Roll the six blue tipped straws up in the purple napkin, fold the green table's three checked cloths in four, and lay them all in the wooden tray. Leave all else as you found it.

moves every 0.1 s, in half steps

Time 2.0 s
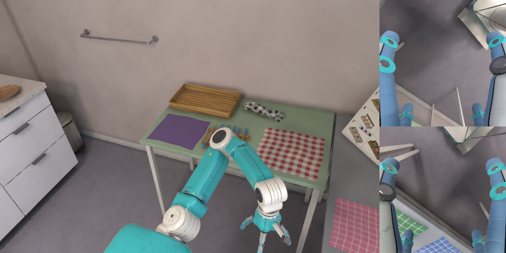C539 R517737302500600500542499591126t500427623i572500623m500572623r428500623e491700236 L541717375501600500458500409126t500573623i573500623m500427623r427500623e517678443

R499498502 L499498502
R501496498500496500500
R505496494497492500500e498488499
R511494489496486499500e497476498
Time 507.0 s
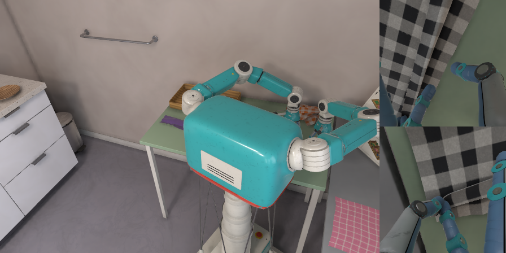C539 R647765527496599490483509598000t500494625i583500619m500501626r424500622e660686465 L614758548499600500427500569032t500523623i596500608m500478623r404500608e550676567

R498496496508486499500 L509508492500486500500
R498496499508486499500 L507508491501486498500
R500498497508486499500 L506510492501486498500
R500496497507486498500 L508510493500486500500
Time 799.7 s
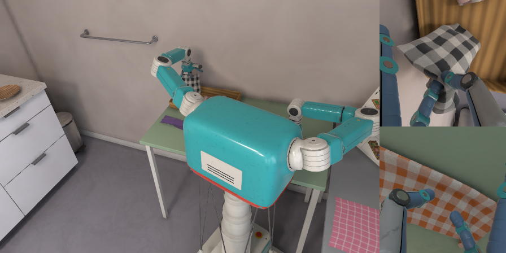C539 R606754520501600503426499567032t500477623i594500610m500522623r404500608e658688469 L484732668510595529534524409000t500506623i583500619m500493624r415500618e451670587

L498524496501498498500
L496524492
L493524487503500500500
L491522485506502499500
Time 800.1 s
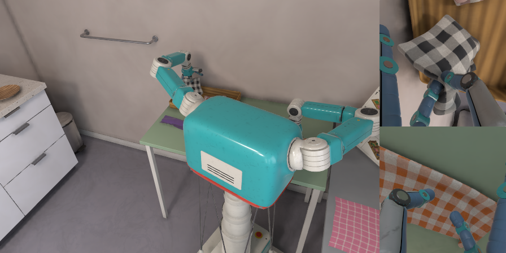C539 R606754520501600503426499567032t500477623i594500610m500522623r404500608e658688469 L484739667510595530535525410000t500506623i583500619m500493624r415500618e449671586

L492520484
L492520481504504498500
L492520481506506499500
L489520481504506501500
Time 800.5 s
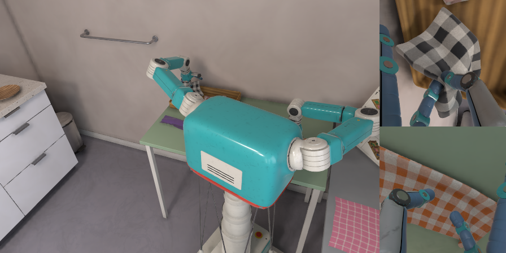C539 R606754520501600503426499567032t500477623i594500610m500522623r404500608e658688469 L482744663512593534532528410000t500506623i583500619m500493624r415500618e445671584

L489518481504506501500
L492516481504508501500
L490516480504510501500
L490516480504510501500
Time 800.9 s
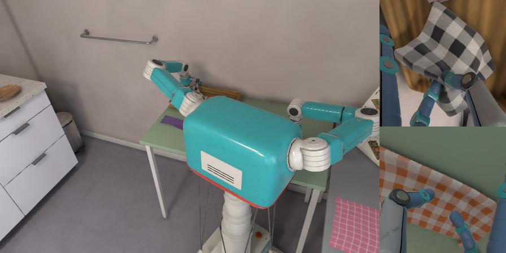C539 R606754520501600503426499567032t500477623i594500610m500522623r404500608e658688469 L480748660514592536526532409000t500506623i583500619m500493624r415500618e441670581

L490516480504510501500
L491514483504510501500
L492510484504510501500
L493508487503508502500
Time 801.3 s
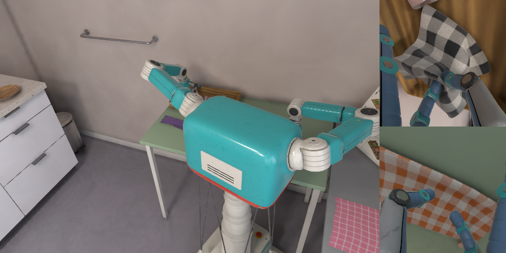C539 R606754520501600503426499567032t500477623i594500610m500522623r404500608e658688469 L478752656516591538519535408000t500506623i583500619m500493624r415500618e439670579

L495506491503508502500
L496504492503510502500
L495504491503510502500
L496506489503510502500
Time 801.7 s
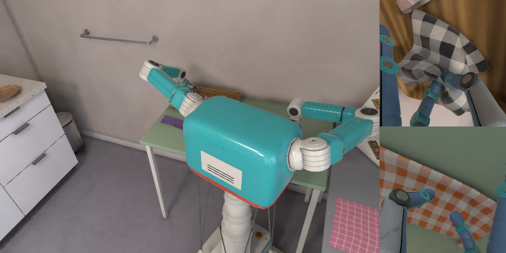C539 R606754520501600503426499567032t500477623i594500610m500522623r404500608e658688469 L477754654517591539512537408000t500506623i583500619m500493624r415500618e438669578

L495506491503510502500
L495504491503510502500
L495504491503510502500
L495504491503508502500
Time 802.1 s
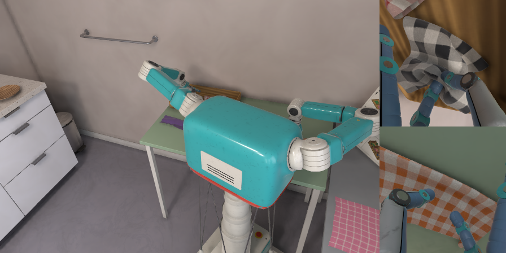C539 R606754520501600503426499567032t500477623i594500610m500522623r404500608e658688469 L476755652518590540504540408000t500506623i583500619m500493624r415500618e436669577

L495504491503506502500
L498502493502506501500
L498500496
L498498499502502501500
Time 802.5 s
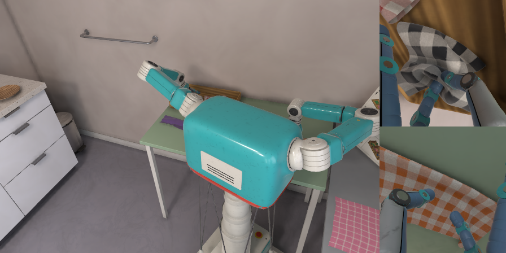C539 R606754520501600503426499567032t500477623i594500610m500522623r404500608e658688469 L476756651519590540500541409000t500506623i583500619m500493624r415500618e436669576

L498498499
hold
hold
hold
L503486500497502500500
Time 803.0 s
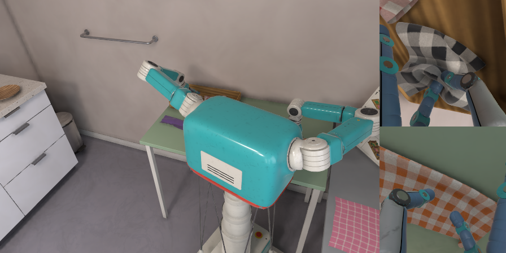C539 R606754520501600503426499567032t500477623i594500610m500522623r404500608e658688469 L476757651518590541499541409000t500506623i583500619m500493624r415500618e436669576

L504472501496502502500
L506460505495504504500
L509450507495504504500
L512440507494506505500
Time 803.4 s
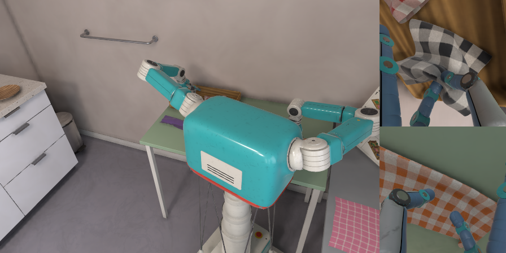C539 R606754520501600503426499567032t500477623i594500610m500522623r404500608e658688469 L477749652517591537496538408000t500506623i583500619m500493624r415500618e436667576

L514434505495508506500
L515432504495512506500
L513434503495514506500
L513434503497516508500
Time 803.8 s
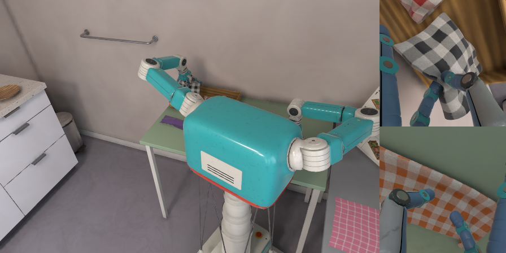C539 R606754520501600503426499567032t500477623i594500610m500522623r404500608e658688469 L480735653515594532487534407000t500506623i583500619m500493624r415500618e436665576

L514434501498516509500
L516436499499516507500
L516438499499518507500
L516448499499518507500
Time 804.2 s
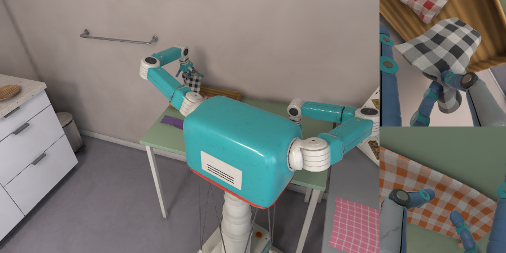C539 R606754520501600503426499567032t500477623i594500610m500522623r404500608e658688469 L484721653514595529473532409000t500506623i583500619m500493624r415500618e438664576

L517456498499518507500
L521470496499520507500
L522480494501522506500e512492507
L523488493502522507500
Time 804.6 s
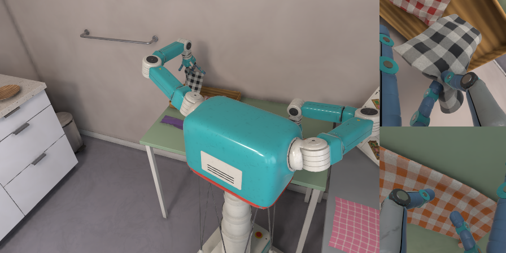C539 R606754520501600503426499567032t500477623i594500610m500522623r404500608e658688469 L488715653513595527458530414000t500506623i583500619m500493624r415500618e440663578

L525490491502522507500
L525496491501522506500
L523496493502522504500
L523494493504522505500
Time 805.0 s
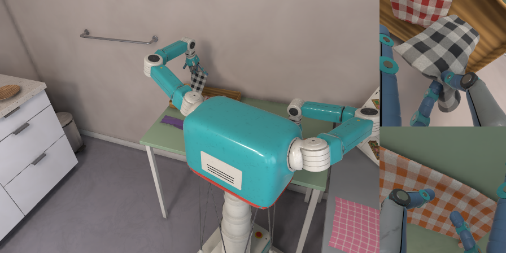C539 R606754520501600503426499567032t500477623i594500610m500522623r404500608e658688469 L494714651513596526443529423000t500506623i583500619m500493624r415500618e442663579

L523494493502522507500
L525494491502522507500
L525496491502522507500
L523494493501522506500
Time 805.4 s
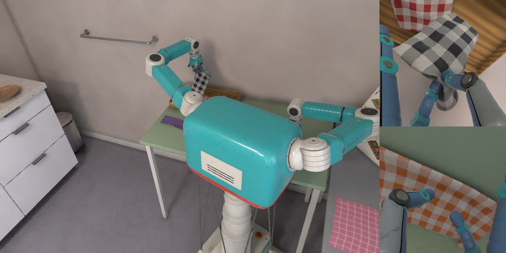C539 R606754520501600503426499567032t500477623i594500610m500522623r404500608e658688469 L499713649513596525429527435000t500506623i583500619m500493624r415500618e444663581

L523494493501522506500
L525494491504522505500
L525494491504522505500
L523494493501522506500
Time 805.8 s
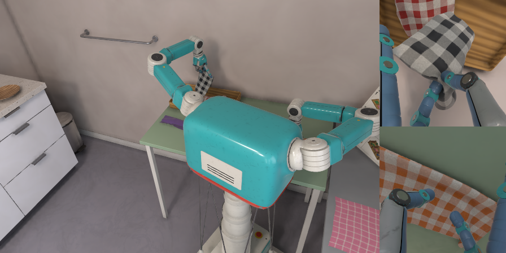C539 R606754520501600503426499567032t500477623i594500610m500522623r404500608e658688469 L505712648513596525418524448000t500506623i583500619m500493624r415500618e447663583

L523494493501522506500
L523494493504520505500
L525494491502522507500
L525494491502522507500
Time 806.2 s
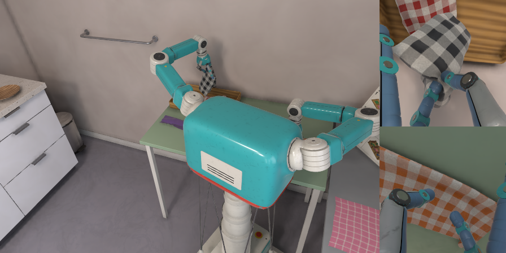C539 R606754520501600503426499567032t500477623i594500610m500522623r404500608e658688469 L509712646512596524410521461000t500506623i583500619m500493624r415500618e450663585

L523494493502522507500
L523494493501522506500
L525494491502522504500
L525496491504522505500
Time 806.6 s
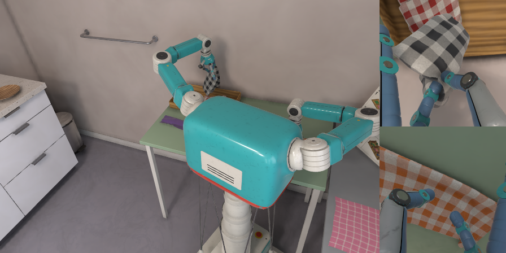C539 R606754520501600503426499567032t500477623i594500610m500522623r404500608e658688469 L515711645512597523404517477000t500506623i583500619m500493624r415500618e453663586

L525496491502522507500
L523494493502522507500
L523494493502522507500
L525494491501522506500e516492505
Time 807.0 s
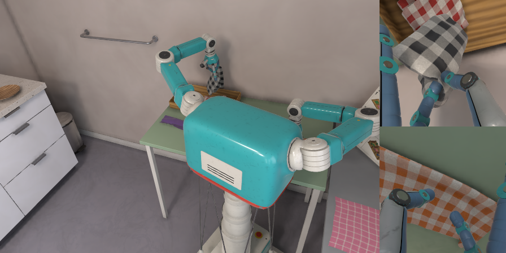C539 R606754520501600503426499567032t500477623i594500610m500522623r404500608e658688469 L520711643511597523401512494000t500506623i583500619m500493624r415500618e457663588

L523494493502522504500
L523494493504522505500
L522494492502522507500
L525494491502522507500
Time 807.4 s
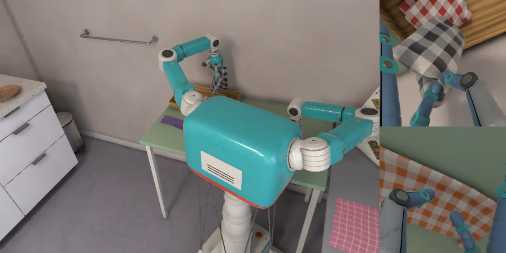C539 R606754520501600503426499567032t500477623i594500610m500522623r404500608e658688469 L527710642510597522401507513000t500506623i583500619m500493624r415500618e461662589

L525496491501522506500
L525496491502522504500
L526498490504522505500
L527500488504522505500
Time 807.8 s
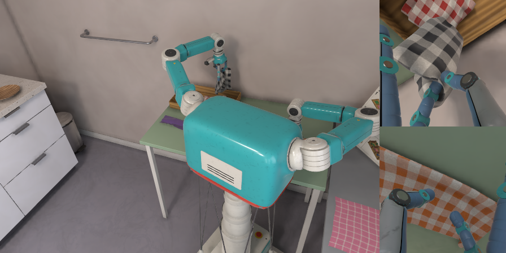C539 R606754520501600503426499567032t500477623i594500610m500522623r404500608e658688469 L532710640510597522405503530000t500506623i583500619m500493624r415500618e465663591

L529500489504522505500
L529502489504522505500
L527502488504522505500
L527504488504522505500
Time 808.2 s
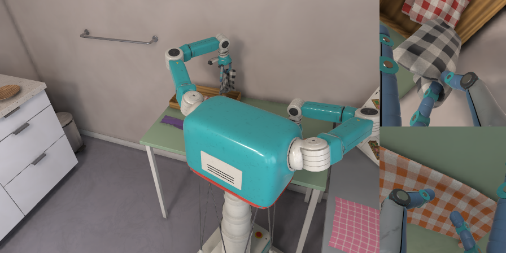C539 R606754520501600503426499567032t500477623i594500610m500522623r404500608e658688469 L538711638510597523410499544000t500506623i583500619m500493624r415500618e469663592

L527502488504522505500
L527502488504522505500
L527502488504522505500
L530502488504522505500
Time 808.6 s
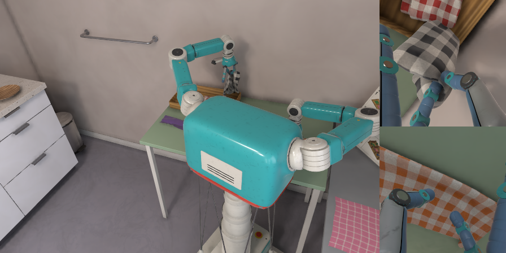C539 R606754520501600503426499567032t500477623i594500610m500522623r404500608e658688469 L545712635509597524420493560000t500506623i583500619m500493624r415500618e473664593

L529502489504522505500
L529502489505522504500
L526502490505520504500e519496502
L515500491503512502500
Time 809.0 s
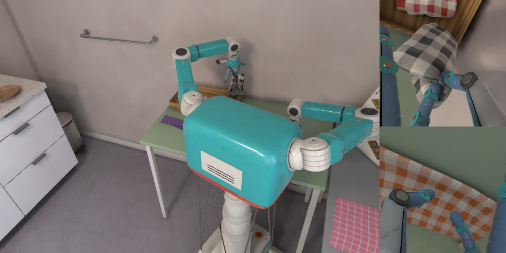C539 R606754520501600503426499567032t500477623i594500610m500522623r404500608e658688469 L552714633510596525431488572000t500506623i583500619m500493624r415500618e478664594

hold
hold
hold
L512500494500510503500
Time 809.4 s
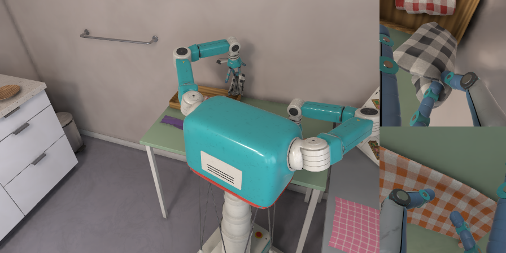C539 R606754520501600503426499567032t500477623i594500610m500522623r404500608e658688469 L552714633510596526433488573000t500506623i583500619m500493624r415500618e478663594

L526502490502520504500
L530502488504522505500
L527502488504522505500
L527502488504522505500
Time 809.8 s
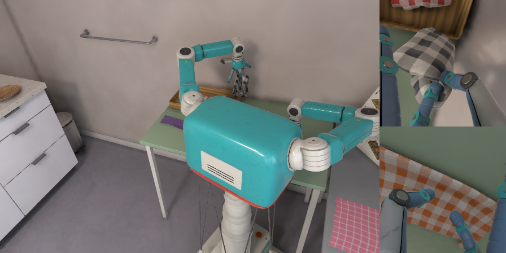C539 R606754520501600503426499567032t500477623i594500610m500522623r404500608e658688469 L557715631510596526444484581000t500506623i583500619m500493624r415500618e483664595

L529502489504522505500
L529502489504522505500
L527502488504522505500
L528502486504522505500
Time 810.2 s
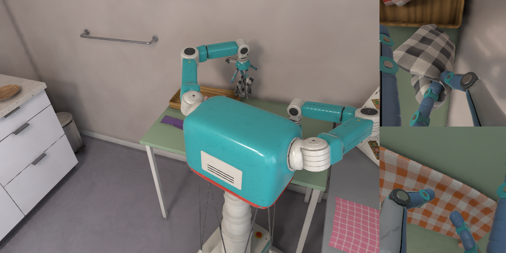C539 R606754520501600503426499567032t500477623i594500610m500522623r404500608e658688469 L565716628510596526461480590000t500506623i583500619m500493624r415500618e489665595

L529502489505522504500
L529502489505522504500
L527502488504522505500
L527502488504522505500
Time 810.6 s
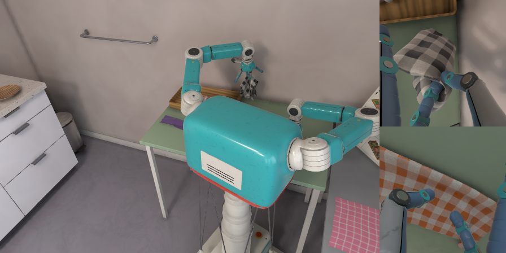C539 R606754520501600503426499567032t500477623i594500610m500522623r404500608e658688469 L571717626511596527477476594000t500506623i583500619m500493624r415500618e494666595

L527502488504522505500
L527502488504522505500e528496496
L528502486504522505500
L529500489505522504500
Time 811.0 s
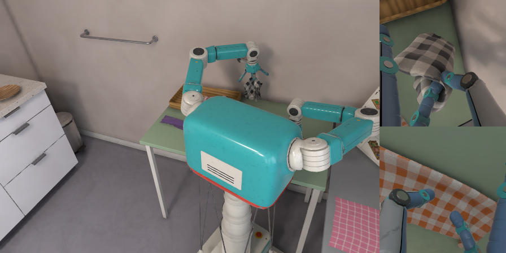C539 R606754520501600503426499567032t500477623i594500610m500522623r404500608e658688469 L578718623512595528495473596000t500506623i583500619m500494624r415500618e500666594

L529502489505522504500
L526502490504520505500
L523502490504518505500
L517500491503514502500
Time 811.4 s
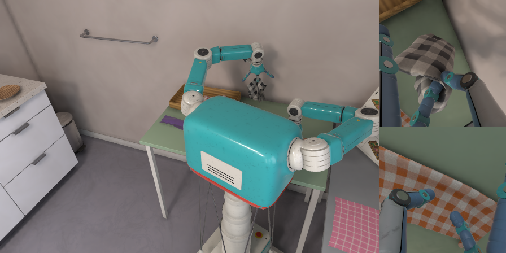C539 R606754520501600503426499567032t500477623i594500610m500522623r404500608e658688469 L584719621513595528511470595000t500506623i583500619m500494624r415500618e505667593

L511498493502510501500
L505498496
hold
hold
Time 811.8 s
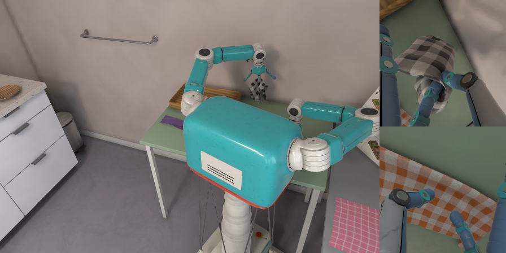C539 R606754520501600503426499567032t500477623i594500610m500522623r404500608e658688469 L585720621513595528515470594000t500506623i583500619m500494624r415500618e507667593

hold
hold
hold
hold
hold
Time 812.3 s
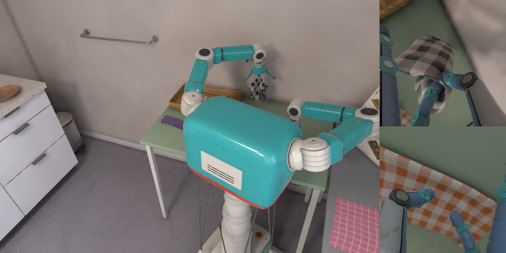C539 R606754520501600503426499567032t500477623i594500610m500522623r404500608e658688469 L585720621513595528515470594000t500506623i583500619m500494624r415500618e507667593

hold
hold
hold
hold
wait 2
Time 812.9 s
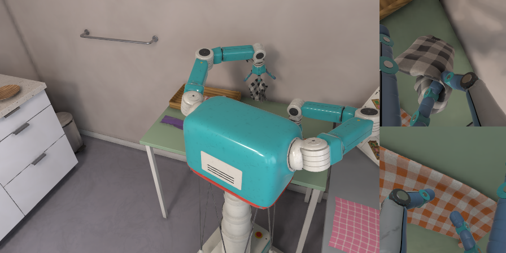C539 R606754520501600503426499567032t500477623i594500610m500522623r404500608e658688469 L585720621513595528515470594000t500506623i583500619m500494624r415500618e507667593

L502498497
L509500495500502500500
L518502493
L523504493500502500500
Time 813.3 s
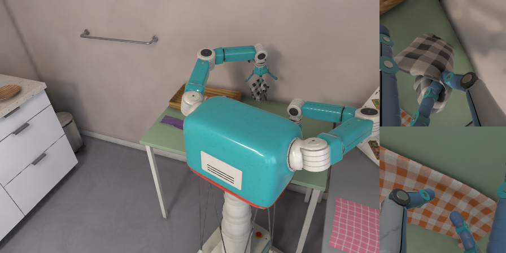C539 R606754520501600503426499567032t500477623i594500610m500522623r404500608e658688469 L588721620513595528516470594000t500506623i583500619m500494624r415500618e509668593

L527506491500504500500
L529506489
L530506488500502500500
L531508489500502500500
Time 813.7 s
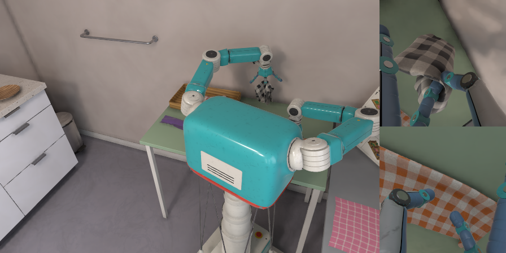C539 R606754520501600503426499567032t500477623i594500610m500522623r404500608e658688469 L595723617514595527518470594000t500506623i583500619m500494624r415500618e515669591

L531508489500504500500
L531506489
L531506489501504498500
L531506489
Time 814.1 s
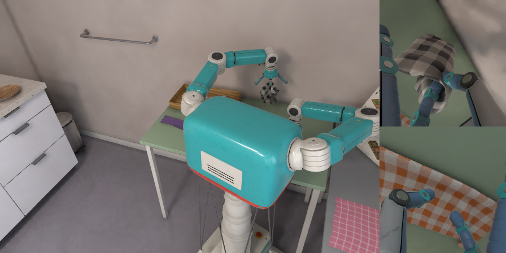C539 R606754520501600503426499567032t500477623i594500610m500522623r404500608e658688469 L602725615515595527521470593000t500506623i583500619m500494624r415500618e522672588

L529506489500502500500
L529506489500504500500
L530508488
L529510489500504500500
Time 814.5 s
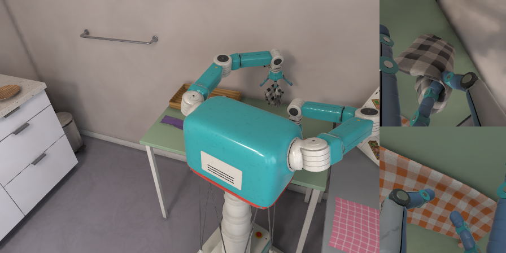C539 R606754520501600503426499567032t500477623i594500610m500522623r404500608e658688469 L608727613515595527522470593000t500506623i583500619m500494624r415500618e529674585

L526514490
L520518490503502500500e523508487
L512522491503502500500e516506492
L509524489500504500500
